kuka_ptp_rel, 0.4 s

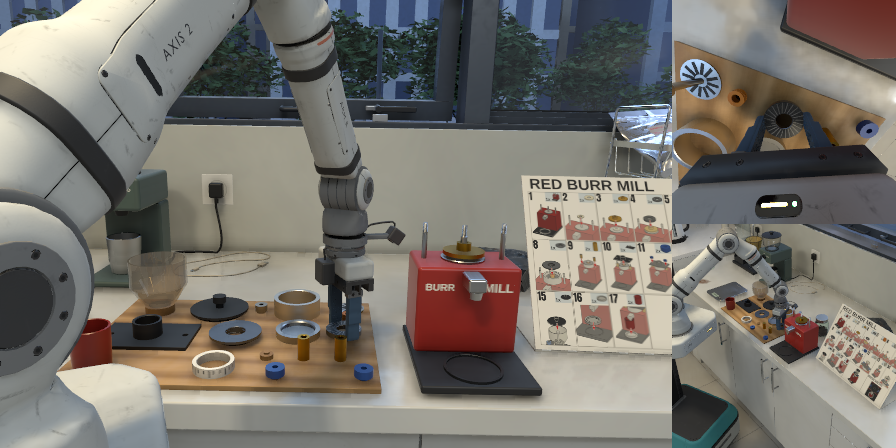R joints -42 43 102 0 35 41, 461 367 831, 0 0 -100, 2 -100 0, 53. Torso joints 496. Base. Camera 154 -308 1158, 39 90 -21, 92 -39 2

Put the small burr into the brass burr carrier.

PTP_REL {A1 0.01, A2 -1.90, A3 -0.11, A4 0.01, A5 2.03, A6 -0.02}
GRIP(48.0)
